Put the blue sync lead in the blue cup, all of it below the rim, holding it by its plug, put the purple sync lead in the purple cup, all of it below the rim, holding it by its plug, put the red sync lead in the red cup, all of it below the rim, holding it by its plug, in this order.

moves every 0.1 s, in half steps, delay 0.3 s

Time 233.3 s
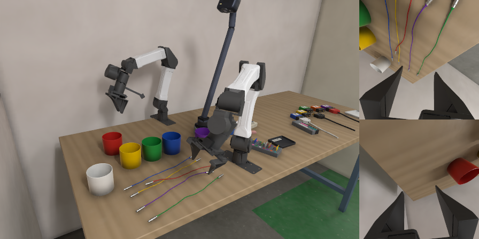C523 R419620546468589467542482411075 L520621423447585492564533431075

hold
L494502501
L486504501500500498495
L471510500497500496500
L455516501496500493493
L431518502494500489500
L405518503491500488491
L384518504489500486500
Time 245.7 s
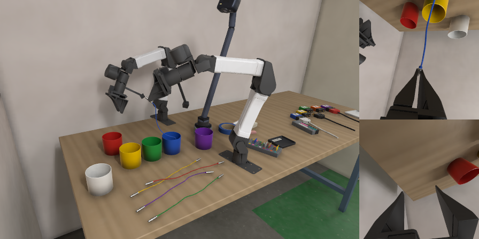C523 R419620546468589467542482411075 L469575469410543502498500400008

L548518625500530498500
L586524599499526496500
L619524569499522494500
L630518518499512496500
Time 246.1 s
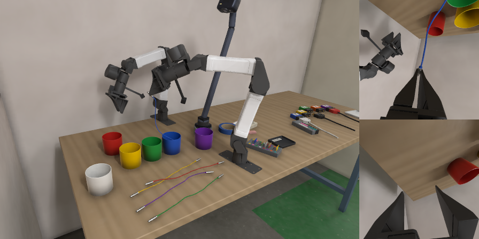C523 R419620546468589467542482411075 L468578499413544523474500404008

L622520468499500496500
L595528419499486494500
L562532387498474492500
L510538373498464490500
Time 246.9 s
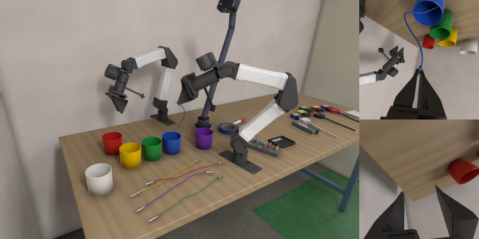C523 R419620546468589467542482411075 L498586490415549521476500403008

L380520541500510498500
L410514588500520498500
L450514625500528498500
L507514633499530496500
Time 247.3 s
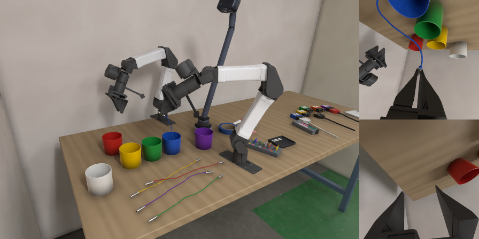C523 R419620546468589467542482411075 L478595481417555509489500401008

L550514622499528494500
L591520585497524495500
L622530538496518493500
L627532480496506491500
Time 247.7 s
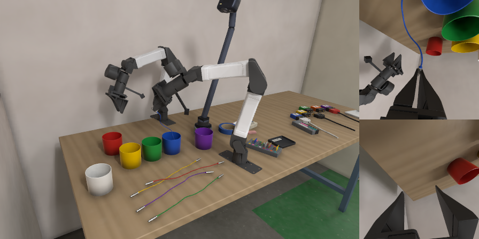C523 R419620546468589467542482411075 L472598504422558524471500404008

L609530434496494491500
L568534394496478491500
L525540372498466488500
L469544380497464486500
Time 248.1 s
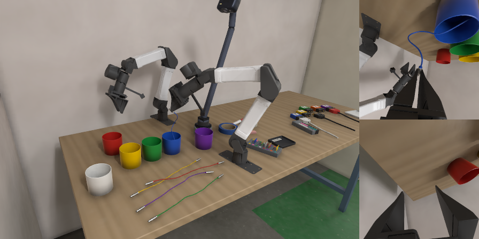C523 R419620546468589467542482411075 L490602510427561531461500408008

L427544405497472486500
L395542454498486488500
L383530508498498492500
L408522566499512494500
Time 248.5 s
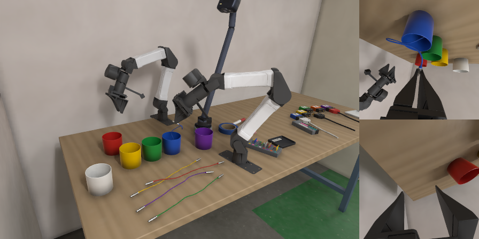C523 R419620546468589467542482411075 L494609486427567513482500402008

L452522602498522492500
L515520593498524492500
L561518557498518492500
L578516502498506492500
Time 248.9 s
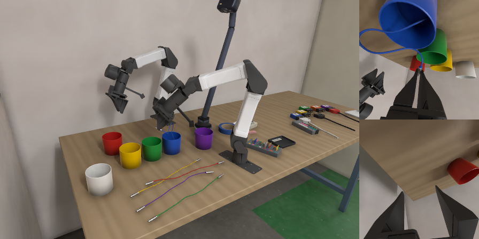C523 R419620546468589467542482411075 L476616490432572513481500402008

L570520465498496488500
L547538462497492484500
L525556474494494481500
L508562488493498477500
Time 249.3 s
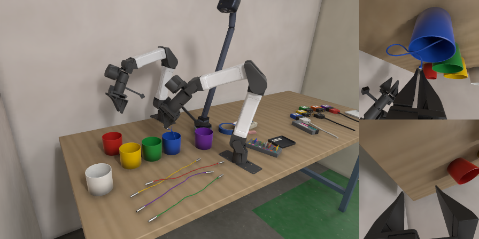C523 R419620546468589467542482411075 L486620498438576518472500404008

L497560496492498473500
L496546499492498469500
L494526501492498473500
L494510499496500482500
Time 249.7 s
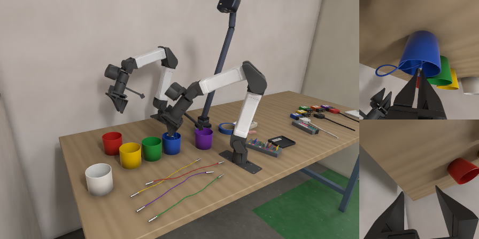C523 R419620545468589467542482411075 L490629494447584514474500403008

L496504499
hold
hold
L498490498
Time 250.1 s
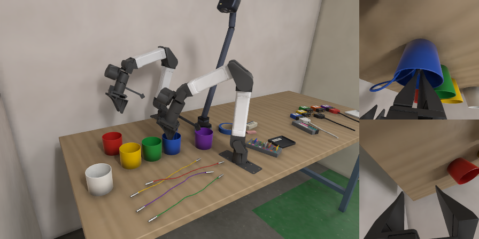C523 R419620546468589467542482411075 L489634494461592511474500403008

L498476500500498500500
L498452502501498506500
L496428501502498512500
L495398503504500522500
L491378506508500531500
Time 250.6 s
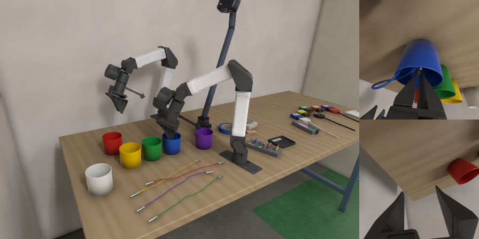C523 R419620546468589467542482411075 L490633494462592510474500403008

L497368507510500537500
L504366507510500539500
L504366509511500541500
L500364510511500541500
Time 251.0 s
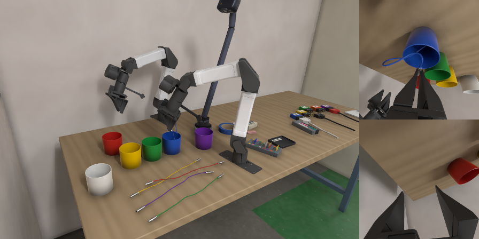C523 R419620546468589467542482411075 L489617495452587513474500403008

L498364509511500541500
L497360507511500541500
L497362507510500539500
L498360509510500537500
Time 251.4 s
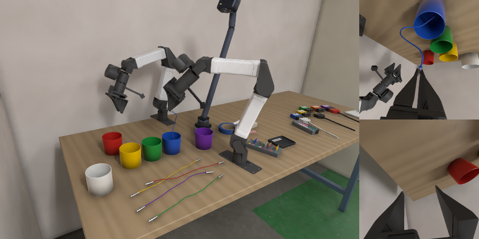C523 R419620546468589467542482411075 L489593496431570519474500403008

L500366510509500535500
L502374508508500531500
L505390503507498525500
L504400499506498519500
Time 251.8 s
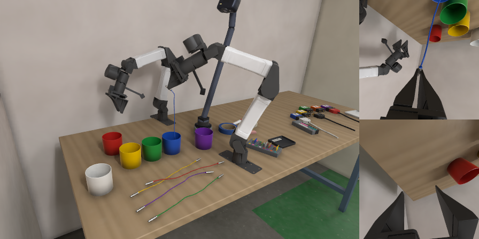C523 R419620546468589467542482411075 L487567498416550523473500404008

L504418499503500514500
L500438500502500510500
L498458500
L498474502501500504500
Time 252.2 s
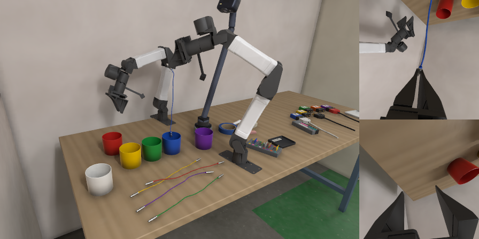C523 R419620546468589467542482411075 L488545499409533525473500404008

L500484502
L500492500
hold
hold
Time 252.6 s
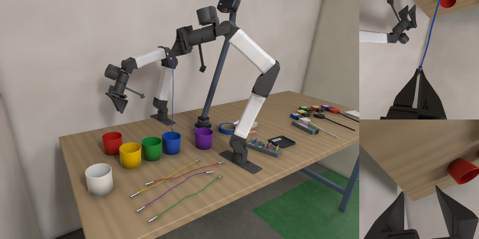C523 R419620546468589467542482411075 L487536499408528526473500404008

hold
hold
hold
hold
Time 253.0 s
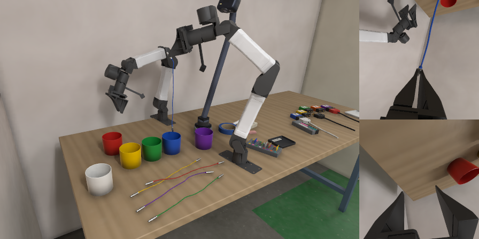C523 R419620546468589467542482411075 L488536499408528526473500404008

hold
hold
hold
hold
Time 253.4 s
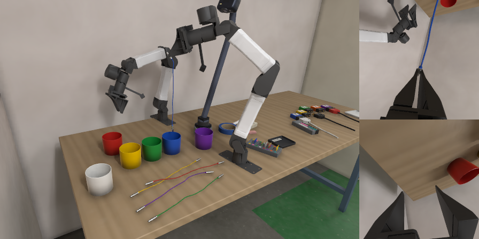C523 R419620546468589467542482411075 L488536499408528526473500404008

hold
hold
hold
hold
